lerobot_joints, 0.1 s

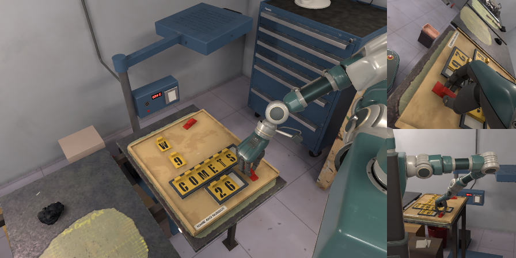R joints 24 93 -63 122 108 -29 -60, 323 -269 42, 0 0 -100, 41 91 0, 12, tips 15 30 124, 24 58 125, 7 56 126, -10 40 66, -21 39 60. Torso joints 718. Camera 172 328 808, 38 -62 -69, -87 -50 -4
{"j1.pos": 24.5, "j2.pos": 92.8, "j3.pos": -62.9, "j4.pos": 121.6, "j5.pos": 108.4, "j6.pos": -29.3, "j7.pos": -59.9, "grip.pos": 13, "thumb_x.pos": 15.2, "thumb_y.pos": 30.2, "thumb_z.pos": 124.1, "index_x.pos": 24.3, "index_y.pos": 58.5, "index_z.pos": 125.3, "middle_x.pos": 6.8, "middle_y.pos": 56.2, "middle_z.pos": 125.8, "ring_x.pos": -9.9, "ring_y.pos": 40.4, "ring_z.pos": 65.8, "little_x.pos": -21.1, "little_y.pos": 39.4, "little_z.pos": 59.8, "t1.pos": 717.9}

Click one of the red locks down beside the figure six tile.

{"j1.pos": 25.0, "j2.pos": 93.8, "j3.pos": -62.1, "j4.pos": 122.6, "j5.pos": 108.6, "j6.pos": -30.1, "j7.pos": -58.9, "grip.pos": 11, "thumb_x.pos": 15.4, "thumb_y.pos": 29.1, "thumb_z.pos": 124.0, "index_x.pos": 23.3, "index_y.pos": 53.4, "index_z.pos": 125.3, "middle_x.pos": 6.8, "middle_y.pos": 56.6, "middle_z.pos": 124.7, "ring_x.pos": -9.9, "ring_y.pos": 40.0, "ring_z.pos": 65.1, "little_x.pos": -21.7, "little_y.pos": 39.5, "little_z.pos": 59.4, "t1.pos": 717.9}
